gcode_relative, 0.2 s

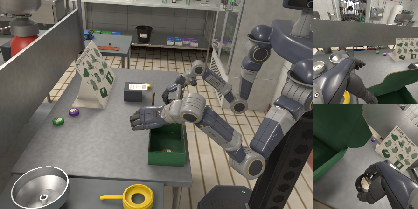R 460 -237 104, 0 0 -100, 100 -6 0, 52, tips 15 12 124, 21 79 126, 4 79 125, -12 73 122, -27 75 109. L 595 195 296, 1 -66 -75, -100 -1 0, 96, tips 15 12 123, 21 -106 124, 4 -106 125, -12 -107 121, -28 -104 102. Base. Camera 628 972 840, -6 -85 -53, -100 3 6

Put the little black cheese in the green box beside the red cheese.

T1 G91 G1 X-3.5 Y44.2 Z10.0 A0.0 B0.0 C0.0 S36.9
